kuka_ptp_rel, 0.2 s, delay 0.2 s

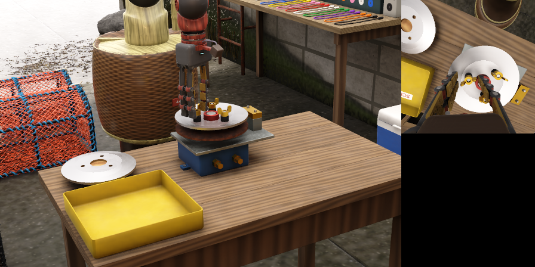R joints 25 29 25 76 0 50 146, 633 -277 174, 0 -1 -100, -17 99 -1, 51. Torso joints 263. Base. Camera 1846 -1271 727, -71 59 -37, 65 76 -4

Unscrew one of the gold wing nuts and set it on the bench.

PTP_REL {A1 0.00, A2 0.12, A3 -0.07, A4 -0.14, A5 -0.10, A6 0.16, A7 1.48}
GRIP(11.3)
